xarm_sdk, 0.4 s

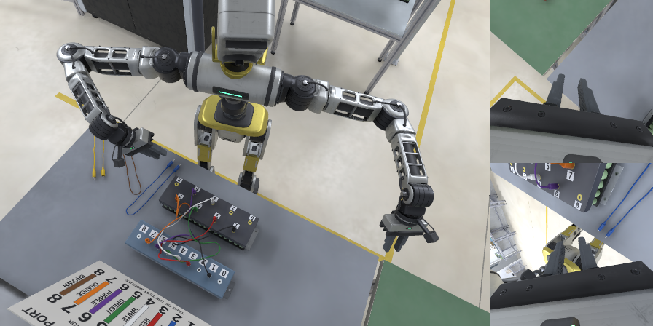R 291 -203 205, -13 61 -78, 21 -75 -63, 26. L 449 592 227, 49 12 -87, 24 -97 0, 26. Base. Camera 717 92 1102, -46 0 -89, -19 98 9
right.set_servo_cartesian([291.1, -202.6, 205.2, -141.2, -1.5, 14.3])
right.set_gripper_position(199)
left.set_servo_cartesian([448.6, 592.5, 226.8, -179.9, -30.0, 13.8])
left.set_gripper_position(197)
base.move(0.0, 0.0, 0.0)

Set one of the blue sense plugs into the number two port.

right.set_servo_cartesian([257.0, -211.0, 140.5, -161.8, 24.1, -6.3])
left.set_servo_cartesian([448.7, 592.4, 226.8, -179.9, -30.0, 13.8])
base.move(0.0, -0.1, 0.0)
